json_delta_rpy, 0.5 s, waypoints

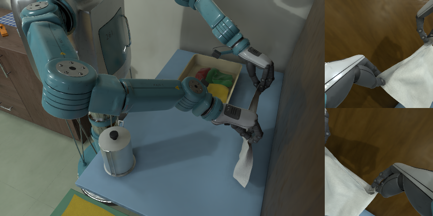R 633 -282 1041, 40 14 -90, 91 -17 38, 0, tips 12 47 122, 26 46 123, 3 55 126. L 669 -69 1053, 33 -24 -92, -86 32 -39, 0, tips 15 -40 125, 21 -49 125, 8 -49 126. Base. Camera 519 -775 1582, -19 69 -70, 97 26 0

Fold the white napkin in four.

{"right": {"position": {"x": -36.1, "y": 5.3, "z": -38.8}, "rotation": {"roll": -2.4, "pitch": 5.6, "yaw": -1.6}, "thumb": {"thumb_x": 6.0, "thumb_y": 19.9, "thumb_z": -10.0}, "index": {"index_x": -5.5, "index_y": -9.1, "index_z": -5.0}, "middle": {"middle_x": 1.3, "middle_y": -11.5, "middle_z": -5.7}}, "left": {"position": {"x": -38.0, "y": 7.4, "z": -39.2}, "rotation": {"roll": 1.7, "pitch": 5.0, "yaw": 2.2}, "thumb": {"thumb_x": 4.1, "thumb_y": -31.9, "thumb_z": -14.7}, "index": {"index_x": -2.9, "index_y": 20.0, "index_z": -10.5}, "middle": {"middle_x": -3.1, "middle_y": 12.1, "middle_z": -6.7}}}
